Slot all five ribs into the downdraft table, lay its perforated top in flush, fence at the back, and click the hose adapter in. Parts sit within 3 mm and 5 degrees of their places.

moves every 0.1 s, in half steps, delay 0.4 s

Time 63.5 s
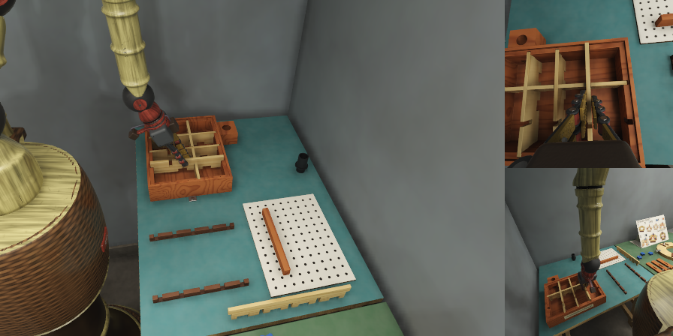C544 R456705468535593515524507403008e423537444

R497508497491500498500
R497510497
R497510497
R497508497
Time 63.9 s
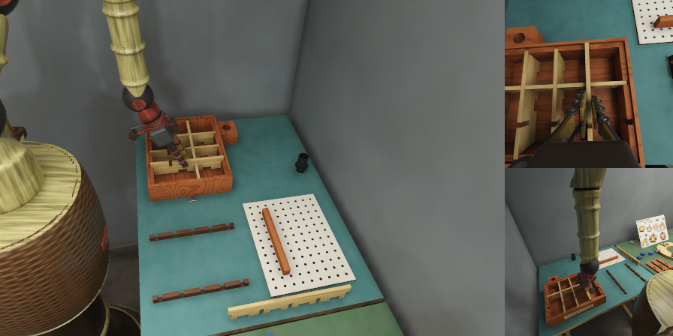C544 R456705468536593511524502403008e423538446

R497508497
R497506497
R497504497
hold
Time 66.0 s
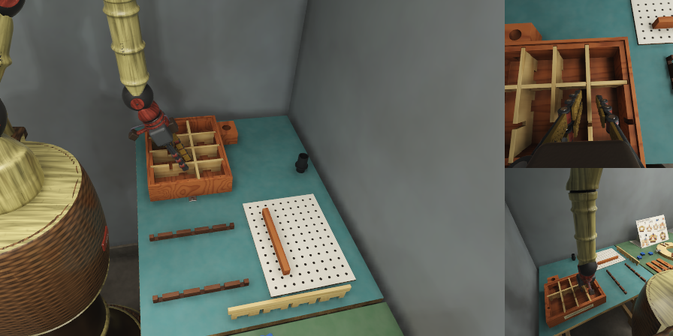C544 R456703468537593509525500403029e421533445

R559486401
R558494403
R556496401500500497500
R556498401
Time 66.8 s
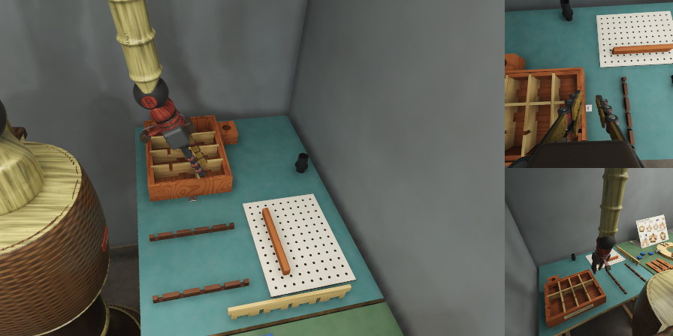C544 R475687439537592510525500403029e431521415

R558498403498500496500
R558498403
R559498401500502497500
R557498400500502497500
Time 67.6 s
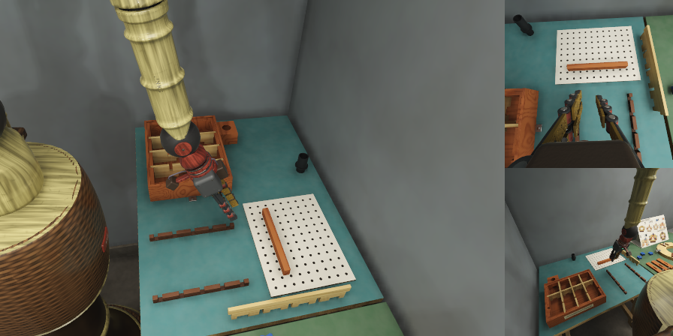C544 R501688398540591511524501403029e444524386

R558500403
R554506407500500497500
R549510416
R540516427
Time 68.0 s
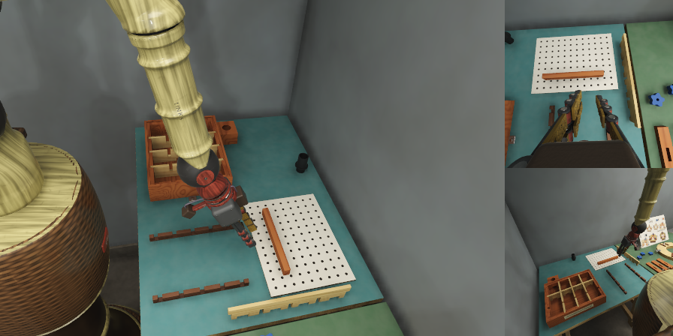C544 R513688378540591511524501403029e451526372

R534520442
R521526461
R514528476
R506522489
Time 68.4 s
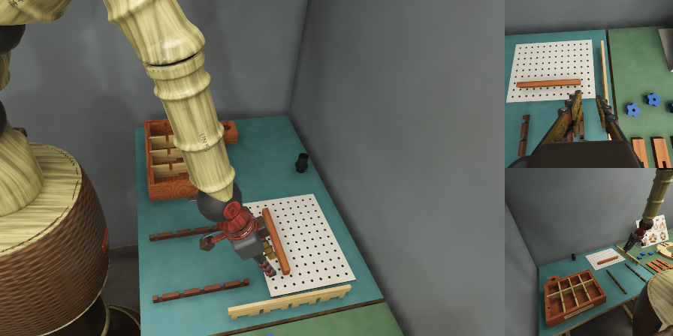C544 R524691361541590511524501403029e458531360

R501514498
R497504500
R496500502498500499500
hold
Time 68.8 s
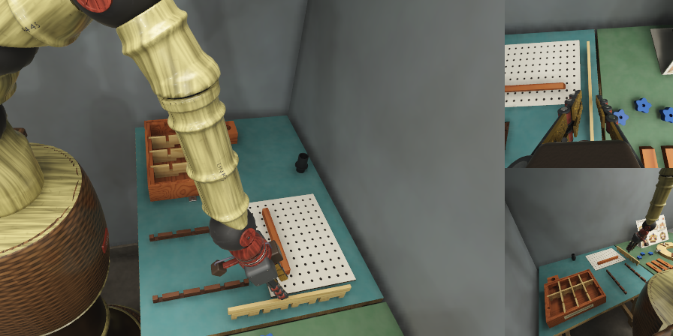C544 R528697355541590511524501403029e462537356

hold
hold
hold
hold
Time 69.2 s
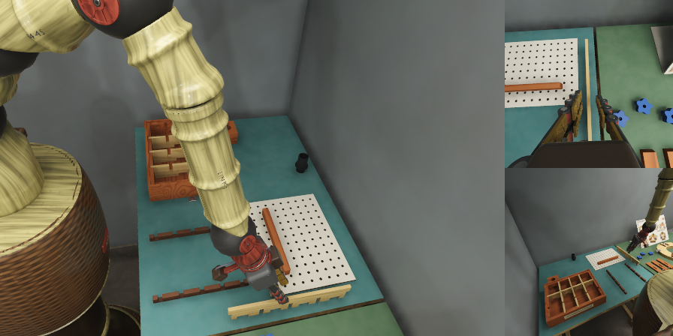C544 R528698355542590511524500403029e463538356

hold
hold
R496498505
R498498506
R498496506
R497496503
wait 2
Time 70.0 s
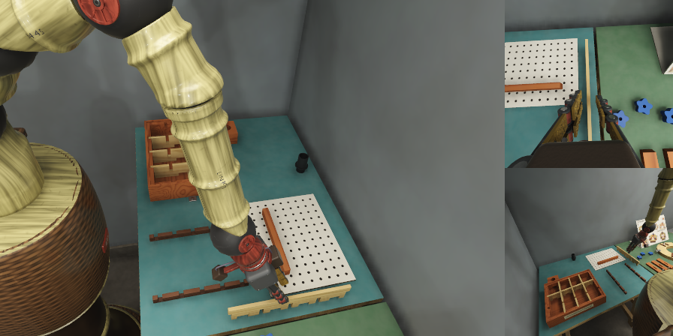C544 R528698355542590511524500403029e463538356

hold
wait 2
R496524502
R497548500500502497500
R496558502
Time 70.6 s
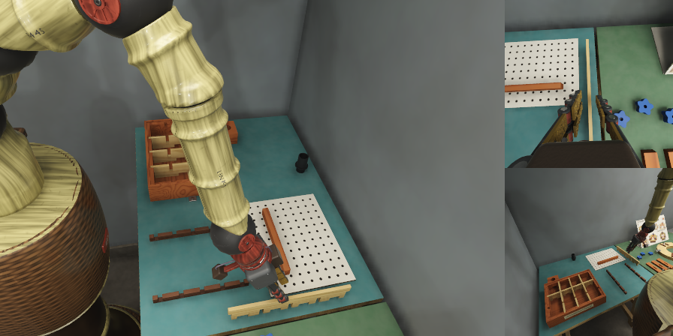C544 R528698355542590511524500403029e463538356

R499544502498500499486
R496532502
R496522502
hold
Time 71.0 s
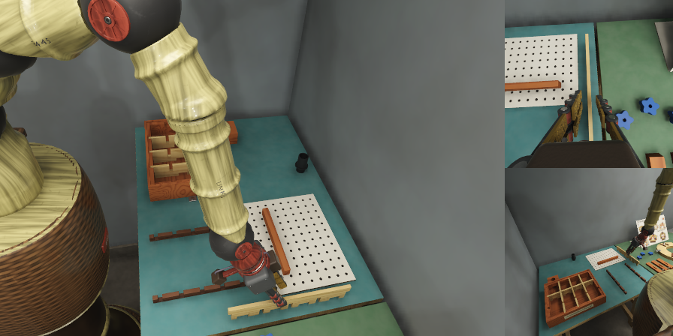C544 R528707356543590510523500403029e466545355

R499500502
hold
R497498500500500500484
hold
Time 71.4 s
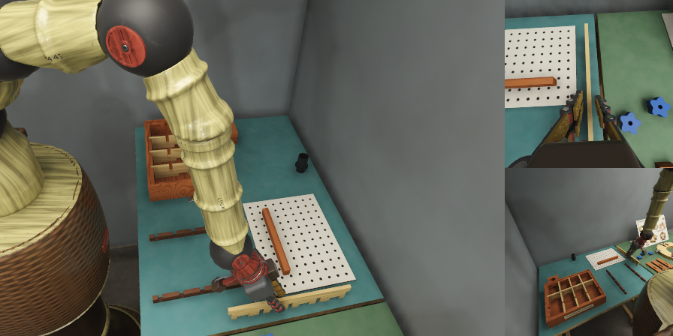C544 R528712356542590510524500403018e468549355

hold
hold
hold
hold
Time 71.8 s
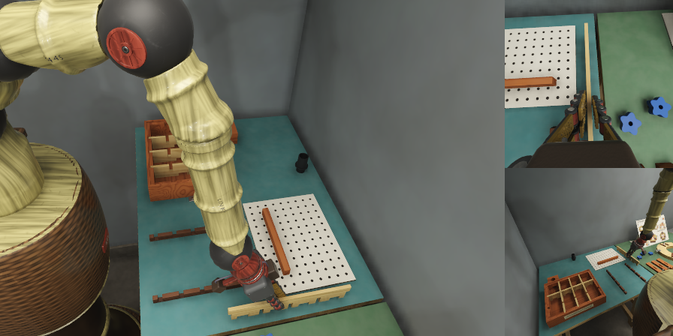C544 R528712355542590510524500403009e468549355

hold
hold
R497480503
R497462503
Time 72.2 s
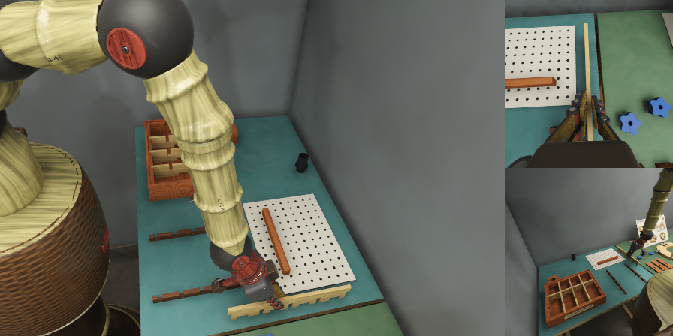C544 R528712355542590510524500403008e468549355

R499440502
R495426503
R490406512
R480400528501496498500
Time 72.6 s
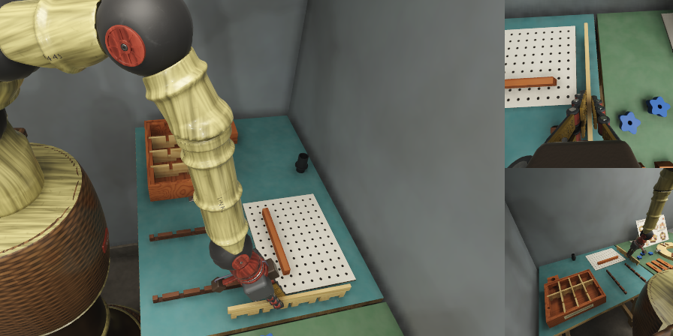C544 R528708355542590510524500403008e467546355

R462418557501486498500
R445446581503476500500
R435472597503470500500
R431486601503466500500
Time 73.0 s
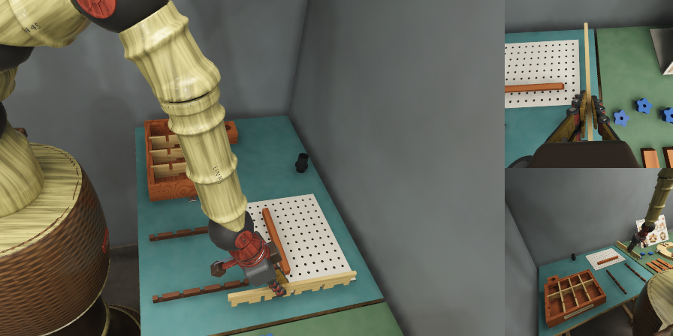C544 R526689359543590511525499403008e458532359

R430494603506464499500
R429498602506462499500
R430498600506460499500
R429498602506458499500
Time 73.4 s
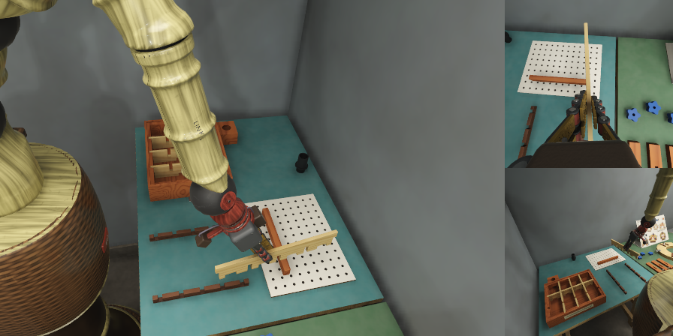C544 R513684377540589520545500411008e451523366

R429498602507458501500
R429500602506456502500
R430498600506456502500
R430498600506454502500
